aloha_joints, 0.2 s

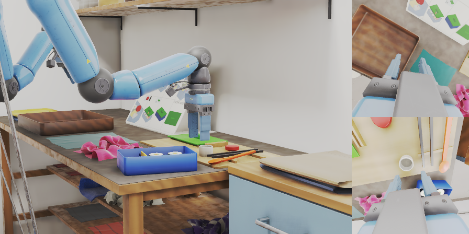R joints 7 21 88 0 -108 -1, 552 -271 74, 0 0 -100, -11 -99 0, 55. L joints 29 5 128 7 -102 -10, 479 402 205, 51 14 -85, 26 -97 0, 50. Torso joints 677. Base. Camera -428 -1612 344, 55 82 -13, 83 -56 -1
[0.500, 0.088, 2.242, 0.126, -1.781, -0.176, 0.54, 0.115, 0.359, 1.528, -0.004, -1.888, -0.009, 0.59, 0.677, 0.000, 0.000, 0.000]

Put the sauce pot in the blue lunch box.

[0.500, 0.088, 2.242, 0.126, -1.781, -0.176, 0.54, 0.108, 0.406, 1.454, -0.003, -1.862, 0.147, 0.59, 0.677, 0.000, 0.000, 0.000]
